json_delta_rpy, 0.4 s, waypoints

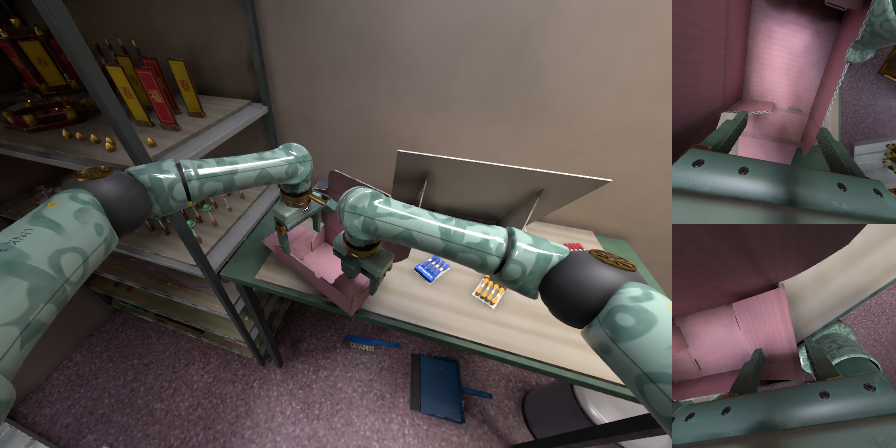R 473 20 84, 7 -4 -100, -50 -86 0, 56. L 571 183 87, -2 0 -100, -86 50 2, 96. Base. Head 11 43. Camera 157 16 546, 72 14 -68, 19 -98 0

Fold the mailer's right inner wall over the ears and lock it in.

{"right": {"position": {"x": 21.2, "y": -26.4, "z": -34.1}, "rotation": {"roll": -12.6, "pitch": -20.4, "yaw": 2.4}}, "left": {"position": {"x": -0.9, "y": -0.7, "z": -14.8}, "rotation": {"roll": -0.1, "pitch": -0.2, "yaw": 0.1}, "grip": 0.88}, "base": {"forward": 0.1, "left": -0.1, "turn_left": 0.0}}
